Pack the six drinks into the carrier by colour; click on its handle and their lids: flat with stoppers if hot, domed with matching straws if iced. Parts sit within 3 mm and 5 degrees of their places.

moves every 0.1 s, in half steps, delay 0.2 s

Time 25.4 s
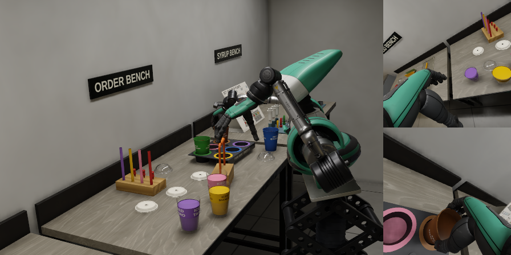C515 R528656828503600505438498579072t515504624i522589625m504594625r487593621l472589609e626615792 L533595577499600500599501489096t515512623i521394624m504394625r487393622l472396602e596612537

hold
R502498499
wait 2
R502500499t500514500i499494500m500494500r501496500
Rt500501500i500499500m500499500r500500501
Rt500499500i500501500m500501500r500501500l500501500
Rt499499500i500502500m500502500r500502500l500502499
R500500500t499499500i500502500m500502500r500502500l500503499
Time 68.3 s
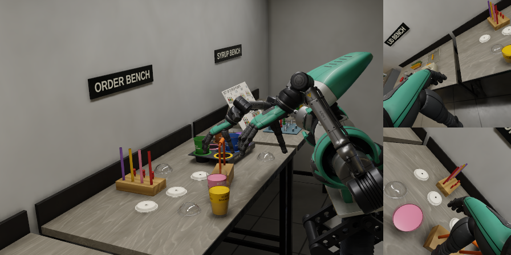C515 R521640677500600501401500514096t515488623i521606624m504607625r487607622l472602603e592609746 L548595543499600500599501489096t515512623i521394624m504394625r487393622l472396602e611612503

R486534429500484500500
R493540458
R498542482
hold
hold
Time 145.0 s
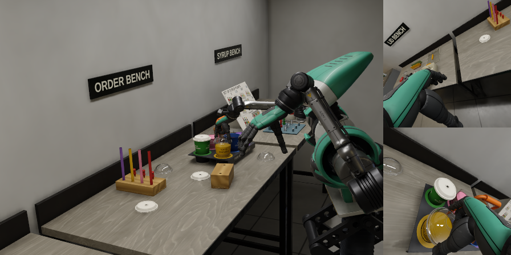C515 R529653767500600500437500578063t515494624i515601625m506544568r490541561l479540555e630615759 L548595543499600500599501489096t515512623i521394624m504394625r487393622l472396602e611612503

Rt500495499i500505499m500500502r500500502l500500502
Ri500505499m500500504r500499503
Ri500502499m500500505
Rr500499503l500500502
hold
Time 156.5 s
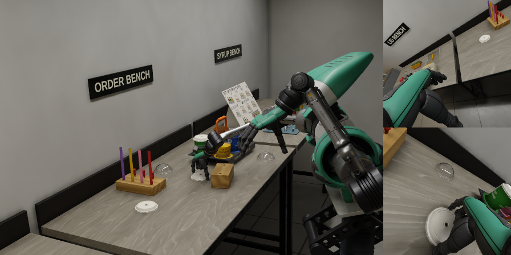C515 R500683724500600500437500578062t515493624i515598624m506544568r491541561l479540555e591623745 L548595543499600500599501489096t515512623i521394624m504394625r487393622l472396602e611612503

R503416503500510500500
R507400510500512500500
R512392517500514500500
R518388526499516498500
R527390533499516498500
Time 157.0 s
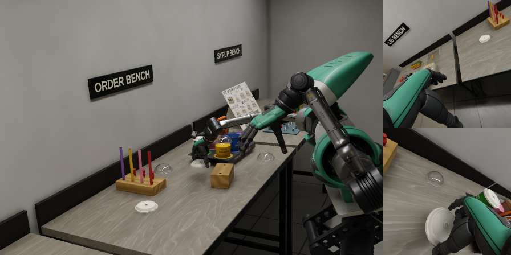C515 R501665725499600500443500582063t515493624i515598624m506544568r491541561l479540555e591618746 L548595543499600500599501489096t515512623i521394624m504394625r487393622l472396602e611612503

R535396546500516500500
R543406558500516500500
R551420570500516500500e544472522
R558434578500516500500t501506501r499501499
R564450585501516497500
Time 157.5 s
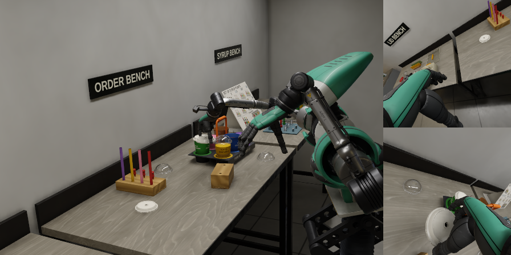C515 R509639736499600500455500589063t515493624i515598624m506544568r491541561l479540555e596611749 L548595543499600500599501489096t515512623i521394624m504394625r487393622l472396602e611612503

R568464590501516497500
R569474594500516500500
R569482596500516500500
R571488595500516500500
R571492595500516500500
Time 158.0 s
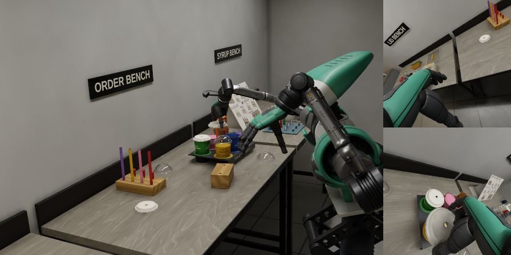C515 R525628759500600500468500595063t515493624i515597624m506544568r490542561l479540555e610608755 L548595543499600500599501489096t515512623i521394624m504394625r487393622l472396602e611612503

R571502595500516500500
R569512594501516497500
R557536583501514497500
R542558567500510500500
R515576541500506500500
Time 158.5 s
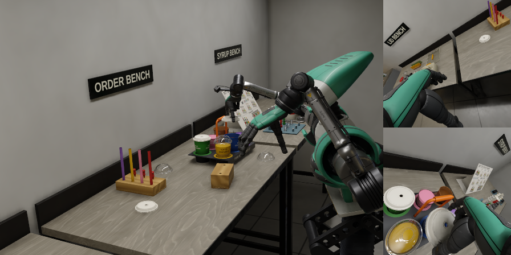C515 R543630784500600500482500598063t515493624i515597624m506544568r490542561l478540555e628612759 L548595543499600500599501489096t515512623i521394624m504394625r487393622l472396602e611612503

R494580523
R483570512
R486554509
R493528504
R498510501
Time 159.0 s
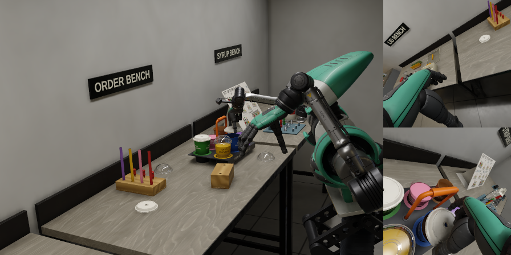C515 R544646791500600500485500599063t515493624i515597624m506544568r490542561l478540555e632614759 L548595543499600500599501489096t515512623i521394624m504394625r487393622l472396602e611612503

hold
hold
hold
R498504501
R496510501
R496516501
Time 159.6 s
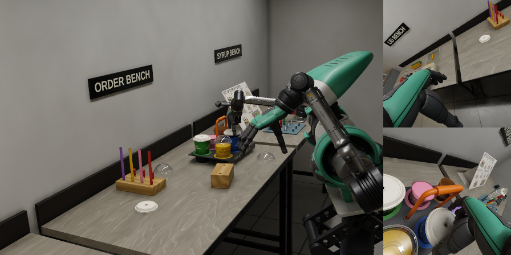C515 R543649791500600500485500599063t515493624i515597624m506544568r490542561l478540555e632614759 L548595543499600500599501489096t515512623i521394624m504394625r487393622l472396602e611612503

R498516501
R500514500
R500510500
R500506500
hold
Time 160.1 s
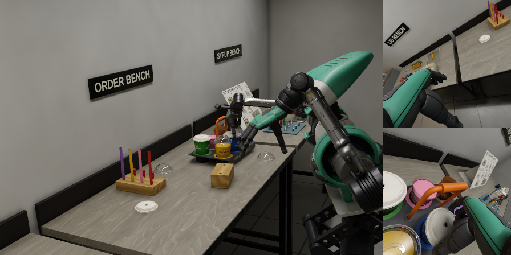C515 R542653792500600500485500599063t515493624i515597624m506544568r490542561l478540555e631615759 L548595543499600500599501489096t515512623i521394624m504394625r487393622l472396602e611612503

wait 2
Rt501503501i500496501
Rt500499500i500499500
Ri500501500
Rt500499500i500502500
Rt500498500i500503500
Rt500497500i500503500
Rt500496499i500508499m500500502r500500502l500500502
Rt500498499i500506499m500500504r500499503l500499502
Rt500499500m500500505r500498503l501499503
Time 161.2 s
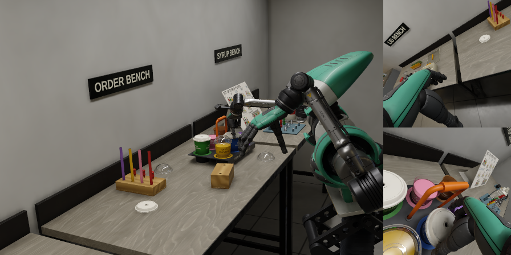C515 R542653792500600500485500599070t515488623i515603624m506544569r490541561l478540555e632615759 L548595543499600500599501489096t515512623i521394624m504394625r487393622l472396602e611612503

Ri500499500r500499503
Rl500500502
Rm500500501r500500502
Rl500500501
hold
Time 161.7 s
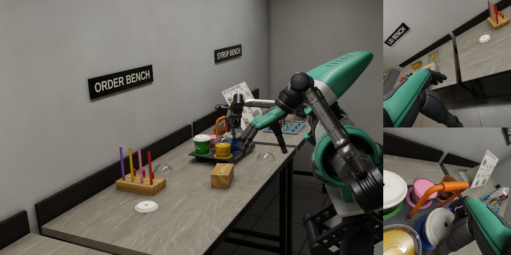C515 R542653792500600500485500599072t515487623i515605623m506544574r490540565l478539559e632615759 L548595543499600500599501489096t515512623i521394624m504394625r487393622l472396602e611612503

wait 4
R500504500
R502512499
R502522499
R502526499
R500526500
R500524500
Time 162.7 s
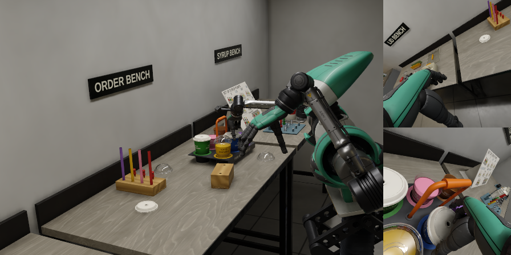C515 R542656791500600500485500599072t515487623i515605623m506544574r490540566l478539560e632615759 L548595543499600500599501489096t515512623i521394624m504394625r487393622l472396602e611612503

R500528500500500500500t500501500
R501536502
R501540502
R501548502t500502501
R501550502
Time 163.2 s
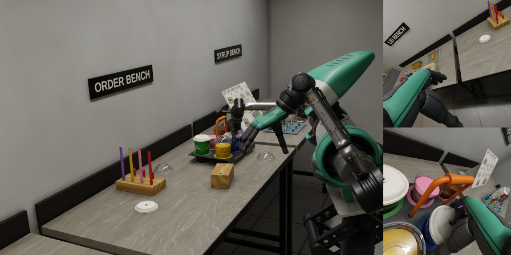C515 R542658791498600503485497599073t515487622i515605623m506544574r490540566l478539560e632615759 L549596542499600501599501489096t515512623i521394624m504394625r487393622l472396602e611612503

Rm501499501
R494508508497500499500t500510503i500494502 L493498511
Rt500512503
Rt500513503m500498501
Rt501514503
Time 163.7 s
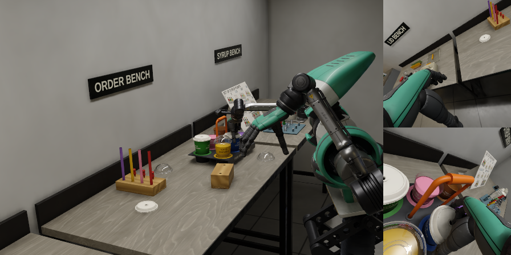C515 R541658792499600504485496599071t515487623i515602624m507544573r490540566l478539560e632616759 L548596543500600500599501489096t515512623i521394624m504394625r487393622l472396602e611612503

Rt501514503i500496501
R501508504t501513503
R501506504500500500500t501513503i500495502
R501504502i500495502m500500501
Rt500514502i500493502
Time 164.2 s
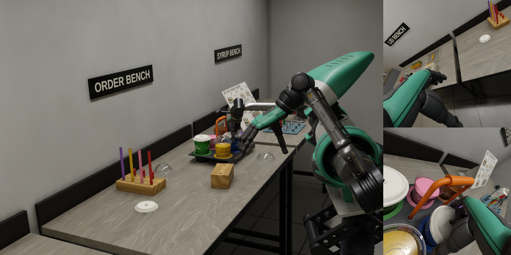C515 R542658792498600503485497599066t515491624i515603624m506543574r490540566l478539560e632615759 L548596543499600500599501489096t515512623i521394624m504394625r487393622l472396602e611612503

R500502500i500490503
R500504500t500507502i500495502
R503512501495500497500t499504501i500497501
R506518500492500496500t499503501m500501500
R506510500492500496500t500505502i500495502
R504498501t500504501
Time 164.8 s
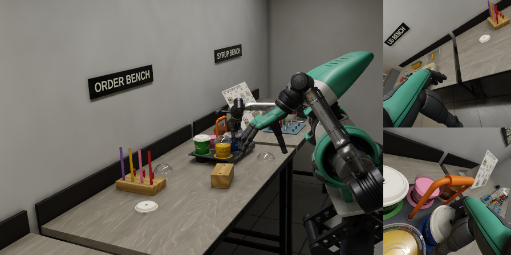C515 R542658792499600502485498599069t515491624i515607623m506543574r490540566l478539560e632615759 L548595543499600500599501489096t515512623i521394624m504394625r487393622l472396602e611612503

R501488502t500503501
R501478502i500493502
R500474500i500494502
R502476499t500502501
Ri500499500
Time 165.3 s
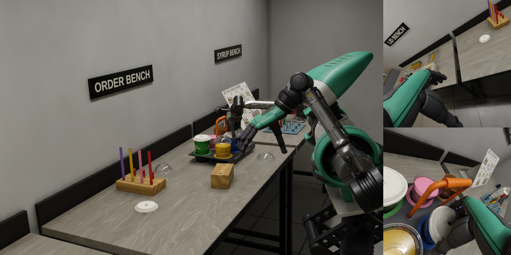C515 R543655792500600500485500599067t515491624i515602625m506544575r490540566l478539560e632615759 L548596544499600500599501489096t515512623i521394624m504394625r487393622l472396602e611612503

R500496500t499499500i500503499
Rt500497499i500505498
Rt499497499
R500500500t500497499
hold
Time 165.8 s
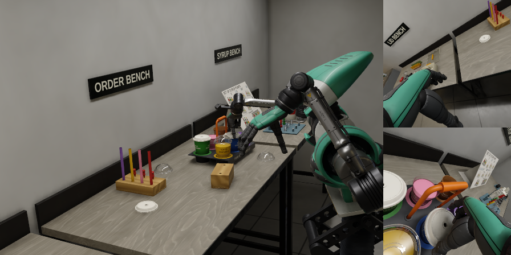C515 R543653792500600500485501599068t515491624i515604624m506544575r490540566l478539560e632615759 L548595543499600500599501489096t515512623i521394624m504394625r487393622l472396602e611612503

Ri500501500
Rt500499500
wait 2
R502480499
R504458499
R511436495
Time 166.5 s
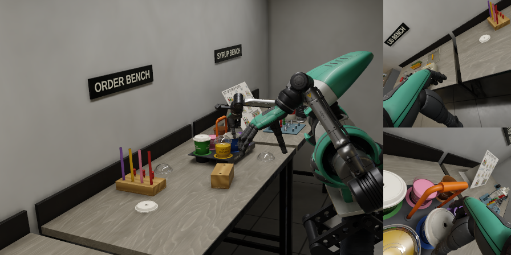C515 R543653792500600500485500599072t515488623i515606624m506544575r490540566l478539560e632615759 L548595543499600500599501489096t515512623i521394624m504394625r487393622l472396602e611612503

R517424488
R529416487
R541420485
R562466483
R580520481
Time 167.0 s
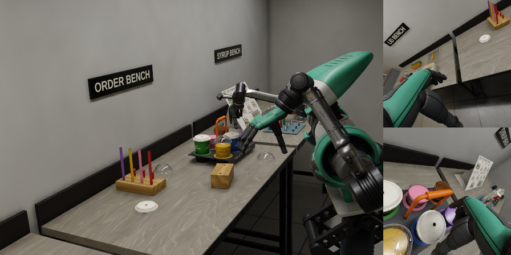C515 R546638790500600500485500599072t515488623i515606624m506544575r490540566l478539560e632613759 L548596543499600500599501489096t515512623i521394624m504394625r487393622l472396602e611612503

R589558483e603514487
R587570484e602516479
R582574481
R578578482
R572582484
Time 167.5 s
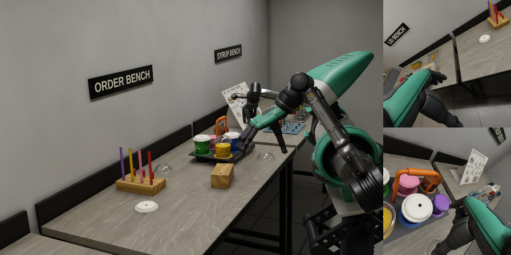C515 R567643785500600500485500599072t515488623i515606624m506544575r490540566l478539560e657616755 L548595543499600500599501489096t515512623i521394624m504394625r487393622l472396602e611612503

R567584486e576506462
R555582489e556506466
R541576491e544504474
R524566495e519500486
R510550499e509496495
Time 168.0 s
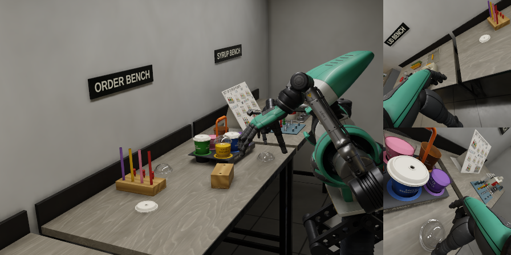C515 R583664782500600500485500599072t515488623i515606624m506544575r490540566l478539560e673617746 L548596543499600500599501489096t515512623i521394624m504394625r487393622l472396602e611612503

R504536499
hold
hold
hold
hold
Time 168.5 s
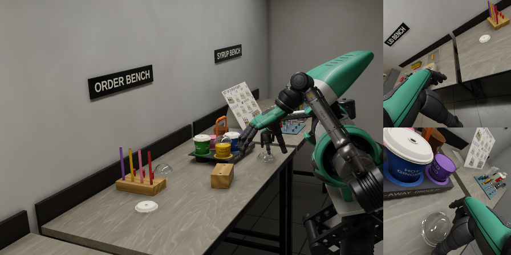C515 R585673781500600500485500599072t515488623i515606624m506544575r490540566l478539560e675616746 L548595543499600500599501489096t515512623i521394624m504394625r487393622l472396602e611612503

hold
hold
R498500501
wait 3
R503510501
R505522503
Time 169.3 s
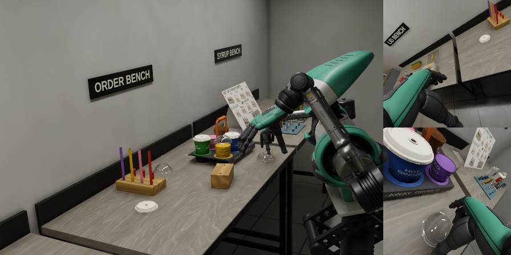C515 R585673781500600500485500599072t515488623i515606624m506544575r490540566l478539560e674616746 L548596543499600500599501489096t515512623i521394624m504394625r487393622l472396602e611612503

R505530503
R501530502
R500530500
R500530500e494508502
R500524500e496508501
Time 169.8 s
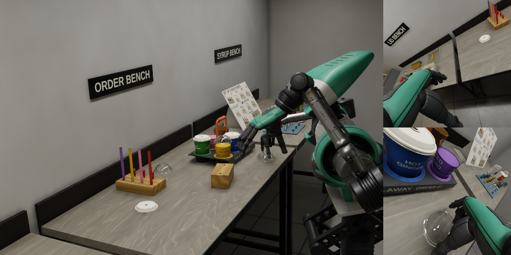C515 R586680782500600500485500599072t515488623i515606624m506544575r490540566l478539560e674616746 L548596543499600500599501489096t515512623i521394624m504394625r487393622l472396602e611612503

R500518500
R500508500501500502500
hold
hold
hold
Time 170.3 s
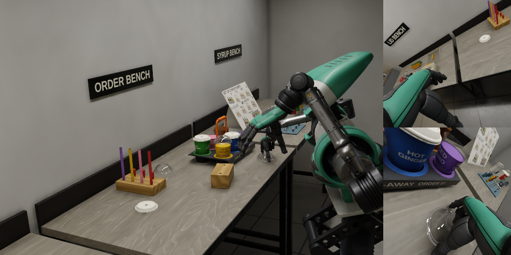C515 R585683782500600500485500599072t515488623i515606624m506544574r490540566l478539560e673617746 L548595543499600500599501489096t515512623i521394624m504394625r487393622l472396602e611612503

Rt500504501i500497501
Rt500506502i500495502
Rt500507501
Rt500507501
Ri500495501
Ri500495501
Ri500496501
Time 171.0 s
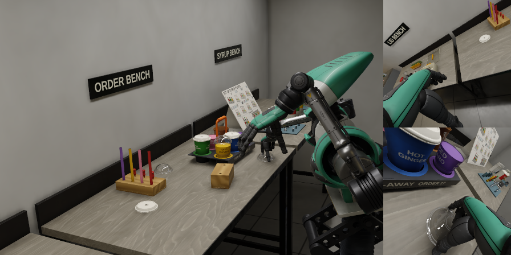C515 R586683782500600500485500599066t515492624i515603625m506544575r490540566l478539560e673617746 L548596543499600500599501489096t515512623i521394624m504394625r487393622l472396602e611612503

Rt500502502i500499501m500500499
Rt500504502i500498500m500500497r500501498l500500498
Ri500498501r500500497l501500497
Ri500495501m500500497
Rm500500497r500500497l501501498
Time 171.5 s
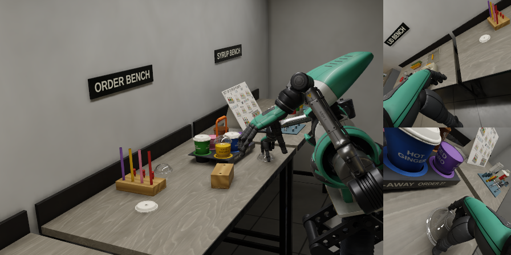C515 R585683782499600500485500599064t515493624i515601625m506544574r490540566l478539559e673617746 L548596543499600500599501489096t515512623i521394624m504394625r487393622l472396602e611612503

hold
hold
R500486500t500506501i500495501m500500498r500501499l500500499
R500468500
R498444501500498500500
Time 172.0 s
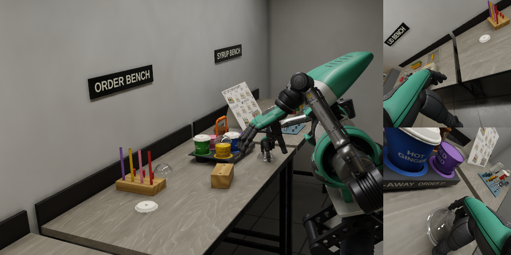C515 R586683782500600500485500599064t515493624i515600625m506544569r490540562l479540556e673617746 L548596543499600500599501489096t515512623i521394624m504394625r487393622l472396602e611612503

R497428503500496500500e509502495
R492412509500494500500e506506498
R488402516500492500500e493504504
R479402525499492498500e479500515
R467404535500492500500e465500523
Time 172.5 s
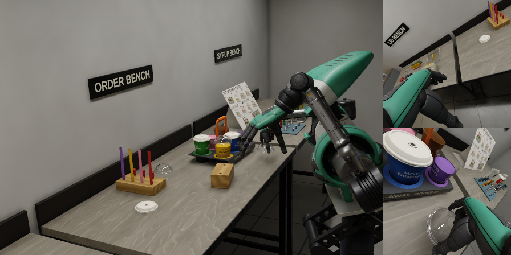C515 R585669782499600500482500598062t515495625i515599625m506544568r490541561l479540555e675617745 L548595543499600500599501489096t515512623i521394624m504394625r487393622l472396602e611612503

R456412547500492500500e449496531
R449426558500492500500e437496534
R440446569500492500500
R432460578501492502500
R431478580502492499500
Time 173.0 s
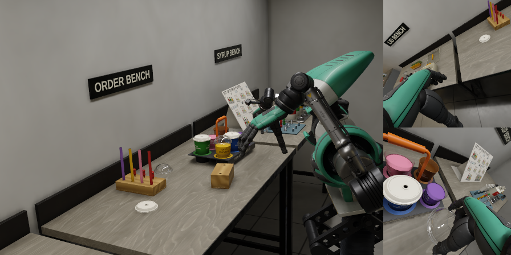C515 R575645794500600499475501597061t515495625i515599625m506544568r490541561l479540555e661616753 L548596543499600500599501489096t515512623i521394624m504394625r487393622l472396602e612612503

R432492578502494499500
R441512566503494501500
R454530554503496501500
R475540533
R490540514
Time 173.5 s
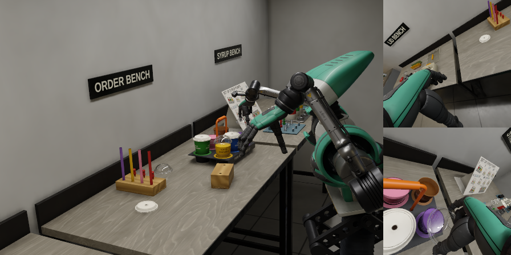C515 R559641810500600499469501595061t515495625i515599625m506544568r490541561l479540555e645614758 L548596543499600500599501489096t515512623i521394624m504394625r487393622l472396602e612612503

R499528504503500501500
hold
hold
hold
R501506497504500499500i500495501
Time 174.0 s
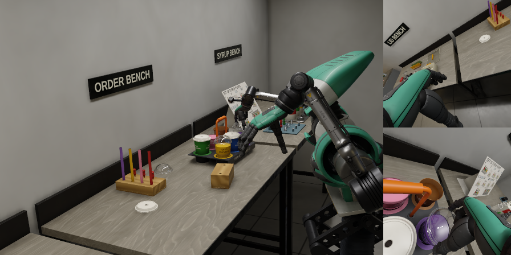C515 R556649815500600500468500595062t515495625i515599625m506544568r490541561l479540555e642614758 L548596543499600500599501489096t515512623i521394624m504394625r487393622l472396602e612612503

R501510496505500496500
R501514496
R499512498
R500512500
R500510500
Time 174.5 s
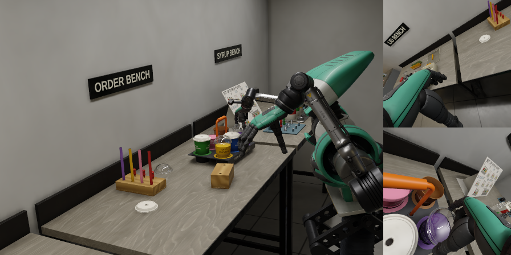C515 R556651814502600502468499595063t515494624i515600625m506544568r490541561l479540555e643614758 L548596543499600500599501489096t515512623i521394624m504394625r487393622l472396602e612612503

R500510500
R500508500
hold
hold
R502500499
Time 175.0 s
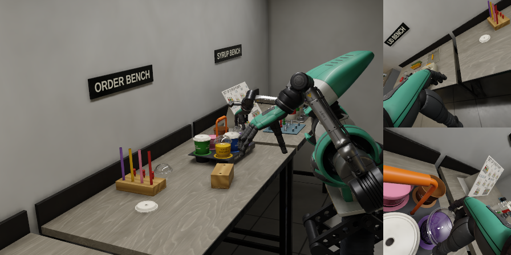C515 R556654814502600502468499595063t515494624i515600625m506544568r490541561l479540555e643614758 L548596543499600500599501489096t515512623i521394624m504394625r487393622l472396602e612612503

hold
R500500500
Rt500503501i500497501
Rt499500500i500499500
Rt500499500i500501500
Rt500499500i500502500
Rt500498500i500502500
Rt500498499i500502499
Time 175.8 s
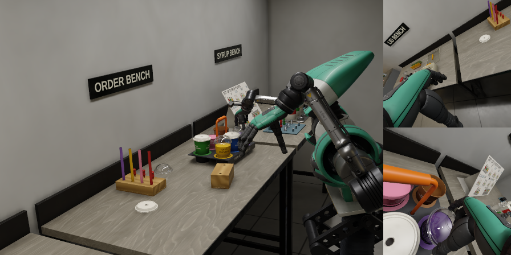C515 R556654814502600502468499595065t514492624i515601625m506544568r490541561l479540555e643614758 L548596543499600500599501489096t515512623i521394624m504394625r487393622l472396602e612612503

Rt500496499i500504499m500500502r500500502l500500502
Rt501496499m500500504r500499503l500499502
Rm500500505l500499503
Rm500500504r500500502l500500502
Rr500500502
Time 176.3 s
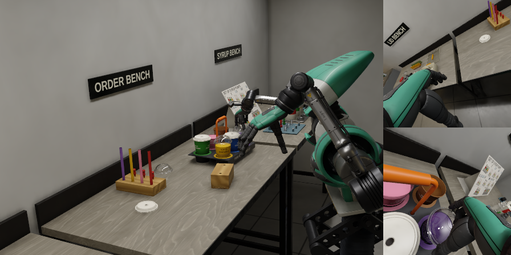C515 R556654814501600502468499595071t515488623i515604624m506544571r490540564l478539557e643614758 L548596543499600500599501489096t515512623i521394624m504394625r487393622l472396602e612612503

Rm500500502r500500502l501500501
R500504500m500500502l501500501
R500508500i500501500
R500514500m499500502
R500524500
R500532500
R500538500m500500503
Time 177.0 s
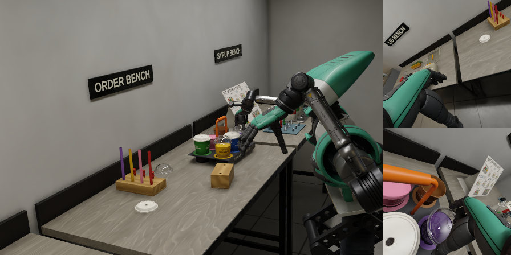C515 R556654814501600503468497595072t515488623i515605624m506543573r490540566l479539559e643614758 L548596543499600500599501489096t515512623i521394624m504394625r487393622l472396602e612612503

R500544500m500500504
R500548500
R500550500m500500505
R496508508497500499500t500503501i500498501
R496506508497500499500m500499507 L495498510
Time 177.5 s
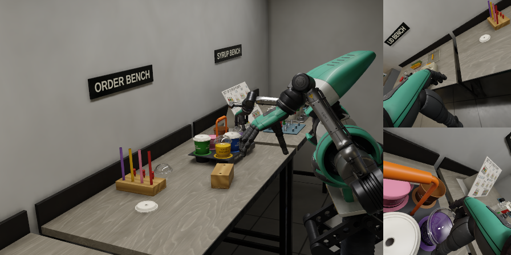C515 R556654814500600505468495595072t515488623i515605624m506544571r490540566l479539559e643614758 L549596542499600501599501489096t515512623i521394624m504394625r487393622l472396602e612612503

hold
hold
hold
hold
R501510502
